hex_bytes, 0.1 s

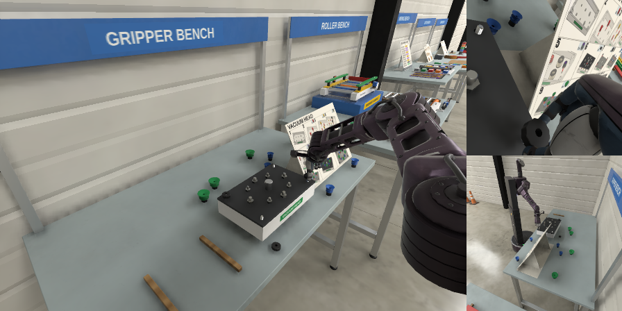R 267 505 775, 0 100 0, 23 0 97, 16, tips 12 19 104, 13 57 105, 6 37 56, -9 35 50, -18 34 45. Base. Camera 635, -1 47 88, 100 3 0

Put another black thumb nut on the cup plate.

8007FD819800800800FF5800800800800800800800800800800800800800800800800800800
